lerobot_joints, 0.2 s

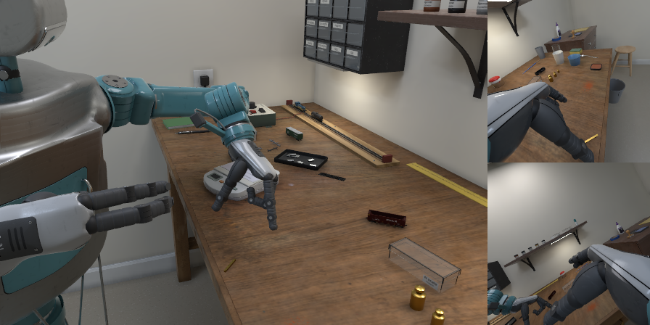R joints 41 39 0 134 -97 54 -116, 484 -120 1045, -4 98 -20, 97 8 23, 96, tips 15 -12 123, 21 106 124, 4 106 125. L joints 85 63 -60 133 67 -69 77, 500 158 881, -7 -45 -89, -100 2 7, 72, tips 15 12 123, 16 -106 124, 6 -44 74. Torso joints 140. Camera 799 -420 1255, -42 82 -38, 89 46 -1
{"right_j1.pos": 41.1, "right_j2.pos": 39.2, "right_j3.pos": 0.0, "right_j4.pos": 133.9, "right_j5.pos": -97.3, "right_j6.pos": 53.5, "right_j7.pos": -116.2, "right_grip.pos": 100, "right_thumb_x.pos": 15.0, "right_thumb_y.pos": -12.0, "right_thumb_z.pos": 123.1, "right_index_x.pos": 21.2, "right_index_y.pos": 105.6, "right_index_z.pos": 124.3, "right_middle_x.pos": 4.0, "right_middle_y.pos": 106.3, "right_middle_z.pos": 125.3, "left_j1.pos": 84.8, "left_j2.pos": 63.2, "left_j3.pos": -59.8, "left_j4.pos": 132.9, "left_j5.pos": 66.9, "left_j6.pos": -69.2, "left_j7.pos": 77.1, "left_grip.pos": 75, "left_thumb_x.pos": 15.1, "left_thumb_y.pos": 12.3, "left_thumb_z.pos": 123.0, "left_index_x.pos": 15.5, "left_index_y.pos": -105.5, "left_index_z.pos": 123.8, "left_middle_x.pos": 6.2, "left_middle_y.pos": -43.6, "left_middle_z.pos": 74.5, "t1.pos": 139.9}

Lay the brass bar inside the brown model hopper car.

{"right_j1.pos": 41.2, "right_j2.pos": 39.3, "right_j3.pos": 0.1, "right_j4.pos": 134.0, "right_j5.pos": -97.3, "right_j6.pos": 53.6, "right_j7.pos": -116.1, "right_grip.pos": 100, "right_thumb_x.pos": 15.0, "right_thumb_y.pos": -12.0, "right_thumb_z.pos": 123.1, "right_index_x.pos": 21.2, "right_index_y.pos": 105.6, "right_index_z.pos": 124.3, "right_middle_x.pos": 4.0, "right_middle_y.pos": 106.3, "right_middle_z.pos": 125.3, "left_j1.pos": 92.7, "left_j2.pos": 62.3, "left_j3.pos": -68.6, "left_j4.pos": 133.2, "left_j5.pos": 64.8, "left_j6.pos": -69.3, "left_j7.pos": 80.2, "left_grip.pos": 74, "left_thumb_x.pos": 15.1, "left_thumb_y.pos": 11.9, "left_thumb_z.pos": 123.1, "left_index_x.pos": 15.7, "left_index_y.pos": -105.6, "left_index_z.pos": 124.2, "left_middle_x.pos": 6.3, "left_middle_y.pos": -43.5, "left_middle_z.pos": 74.3, "t1.pos": 139.6}
